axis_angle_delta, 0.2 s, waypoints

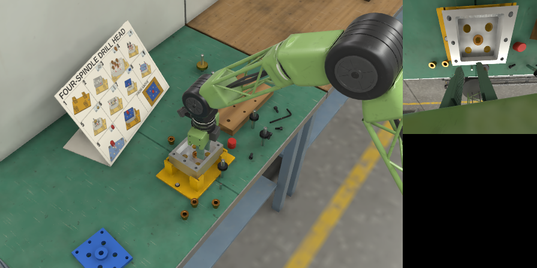R 854 -44 133, 0 0 -100, 8 -100 0, 28. Base. Camera 426 695 1202, 33 -57 -75, -86 -51 0

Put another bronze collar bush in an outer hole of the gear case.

position: -4.9 3.3 -0.5; rotation: 0.00 0.00 1.00 10.5; gripper: 3.6
base: 0.0 0.0 0.0
